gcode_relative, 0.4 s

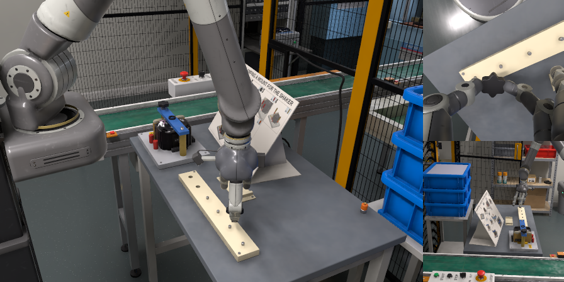R 423 -206 904, 1 0 -100, 55 84 0, 32, tips 0 -30 175, 30 99 175, 0 26 177, -30 102 173. Camera -8 -848 1489, 44 77 -46, 87 -49 1

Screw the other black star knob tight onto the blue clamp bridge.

G91 G1 X9.2 Y112.2 Z30.9 A0.2 B0.2 C2.2 S17.6
M100 (ring) 0.0 -1.8 0.4
